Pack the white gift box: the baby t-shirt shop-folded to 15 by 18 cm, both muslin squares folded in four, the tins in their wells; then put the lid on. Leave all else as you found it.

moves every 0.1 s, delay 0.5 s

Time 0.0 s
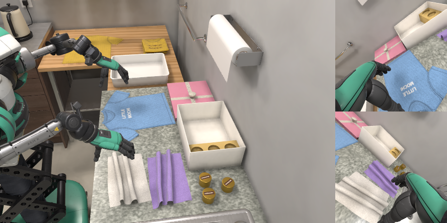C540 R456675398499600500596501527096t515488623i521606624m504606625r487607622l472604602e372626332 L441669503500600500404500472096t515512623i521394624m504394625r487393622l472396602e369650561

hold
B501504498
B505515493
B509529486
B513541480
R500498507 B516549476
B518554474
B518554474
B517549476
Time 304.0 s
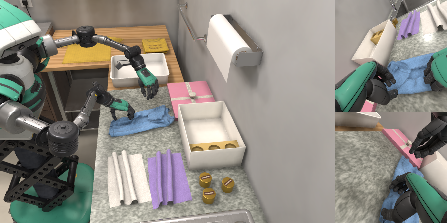C540 R446719499500600500592500540052t515513624i521580625m504580625r487581622l473583609e416660403 L477696516500600500427500568012t515467624i521440625m504440625r488439622l472437609e394650585

R499501503 L499498505500498500500
R499501504 L498498507500497500500
R498501506 L498497508500496500500
R497500507500501500500 L498497509500495500500
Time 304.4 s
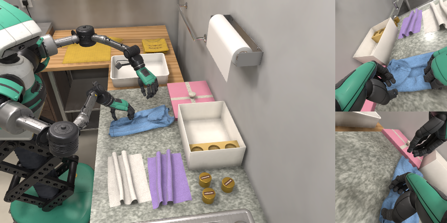C540 R446719499500600500592500540052t515513624i521580625m504580625r487581622l473583609e416660403 L477696517500600500426500568012t515467624i521440625m504440625r488439622l472437609e394650585

R497500507m500501500 L497497510500495501500
R496501508500501500500t500500501 L497497511500495501500
R495501508500502500500m499501500 L497497511500494500500
R495500508 L497498511500494500500
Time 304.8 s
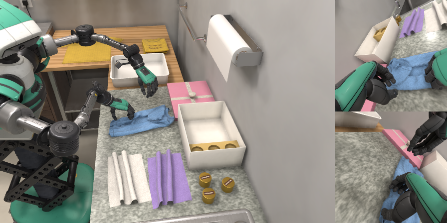C540 R446719500500600500592500540052t515513624i521580625m505580625r487581622l473583609e416660404 L477695518500600500424500565012t515467624i521440625m504440625r488439622l472437609e393649587

R494500509500502500500t500500499 L497498510500494500500
R494500509 L497498510500494500500
R492500510500502500500t500500499e503498511 L497498510500494500500
R491500510500503501500 L497498509500494500500
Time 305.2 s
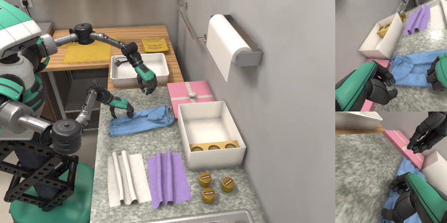C540 R445719503500600500592500539052t515513624i521580625m505580625r487581622l473583609e418661408 L476694523500600500419500559012t515467624i521440625m504440625r488439622l472437609e391648590

R489500510500503501500 L497497509500494500500
R488501510500503500500 L497499509500494500500
R488500509500503500500 L498498508501494500500
R487500508500503500500m501500500 L498498507501495500500
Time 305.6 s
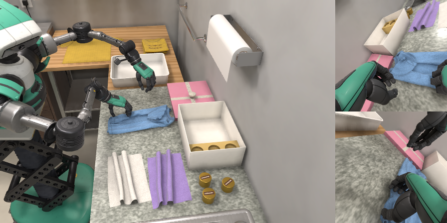C540 R442719506500600500593500536052t515513624i521580625m504581625r487581622l473583609e419662412 L474693527500600500414500551012t515467624i521440625m504440625r488439622l472437609e388648593

R487500506500503500500 L497499505500496500500
R487500505500503500500 L497500505500496500500
R487500505500503500500 L497500505500496500500
R487500504500502500500 L498499504500496500500
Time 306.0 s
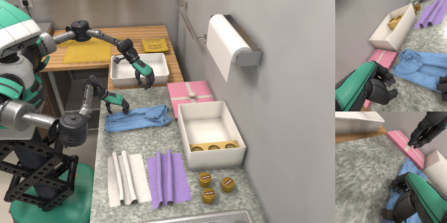C540 R438719510500600500595500533052t515513624i521580625m504581625r487581622l473583609e420662417 L473692531500600499410500544012t515467624i521440625m504440625r488439622l472437609e385647595

R488500503500502501500 L498499503500497501500
R488500503500502501500m500499500 L498500502500497501500
R489500502500502500500e502499507 L498500501
R491500501500502500500 L499500501500498500500e500496500
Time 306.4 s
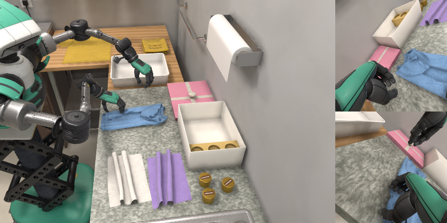C540 R433719513500600500596500528052t515513624i521580625m504581625r488581622l473583609e421663422 L472692534500600500407500537012t515467624i521440625m504440625r488439622l472437609e384646597

R494500501 L499500501
R496500500
hold
R499500500m499499500
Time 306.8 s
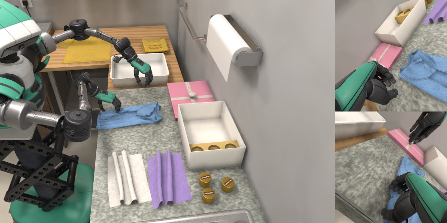C540 R427719515500600500597500524052t515513624i521580625m504581625r488581622l473583609e421665425 L471692535500600500405500532012t515467624i521440625m504440625r488439622l472437609e383646598

hold
hold
hold
hold
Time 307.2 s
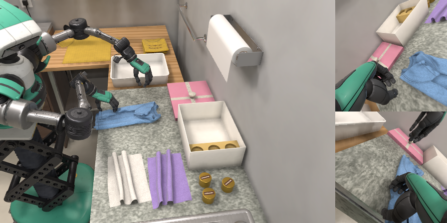C540 R424719516500600500597500522052t515513624i521580625m504580625r488581622l473583609e421664427 L471692536500600500405500530012t515467624i521440625m504440625r488439622l472437609e382645598

R500501500500501500500
hold
R499501499m501500499
Rm501500500
hold
R500500500
hold
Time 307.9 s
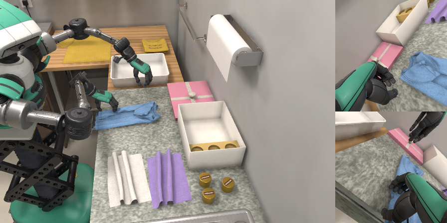C540 R424719516500600500598500522052t515513624i521580625m503580625r487581622l473583609e421664427 L471692536500600500405500530012t515467624i521440625m504440625r488439622l472437609e382645598

R500501500m500501500
R499503501
R496502502
R492502502500502501500m500501501
R491502503
R492502504500501501500
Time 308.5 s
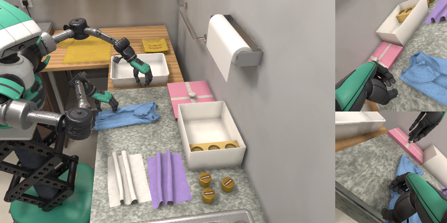C540 R424719515500600500598500522052t515513624i521580625m504580625r488581622l473583609e421664427 L471692536500600500405500530012t515467624i521440625m504440625r488439622l472437609e382645598

R493502503500501501500m500499501
R495502502r500499500
R496502501
Rm500499501
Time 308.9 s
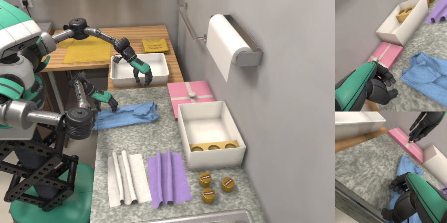C540 R423719516501600500598499520053t515513624i521580625m504581625r488581622l473583609e421665429 L471692536500600500405500530012t515467624i521440625m504440625r488439622l472437609e382645598

hold
hold
R499497500t500503500i500499500m500499500r500495500l500495500 Lt500506500i500494500m500494500r500495500l500494500
R499491500t501508500i500496500m500498500r500494500l500494500 L500500500499500500500t500511500i500489500m500488500r500489500l500489500
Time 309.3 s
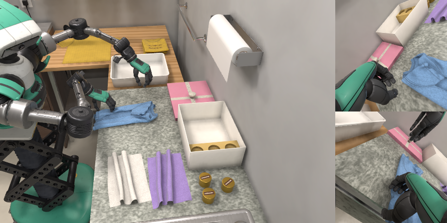C540 R420719517501600500598499519053t515513624i521580625m504581625r487581622l473583609e421666431 L471692536500600500405500530012t515467624i521440625m504440625r488439622l472437609e382645598

R501484501500499500500t500502500i500499500m500499499r500497500l500497500 L499501499498500500500t500516500i500484500m500484500r500486500l499484500
R503477500500498500500t500498500m500499500r500503500l500503500 L498502498497500501500t500513500i500487500m500487500r500488500l500488500
R508475496501497500500e502485490 L498503498497500501500r500492500l501493500
R515475493502495500500 L498503498497500501500l501497500
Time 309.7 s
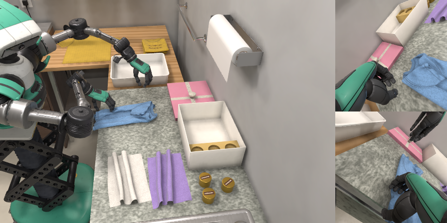C540 R420719517501600500598499519052t515513624i521580625m504581626r487581622l473583609e421666431 L471692536500600500405500530012t515467624i521440625m504440625r488439622l472437609e382645598

R523477488502494501500 L499503497497500501500
R530479483503493501500 L499503496
R535482480504492501500 L499503496498500501500
R537485480504492501500 L498503496497500501500
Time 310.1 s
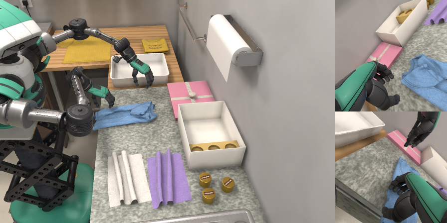C540 R421711517500600500598500521048t515516624i521579625m504580625r487578622l473580609e422663431 L470693535499600496405500530044t515483624i521423625m504423625r488424622l472421609e382646598

R536490482504493501500 L498503497
R535496484503493501500e491498476 L498503497498500501500
R535499486503494501500e492498481 L498503497497500501500
R535500487503494501500 L499503496497500501500
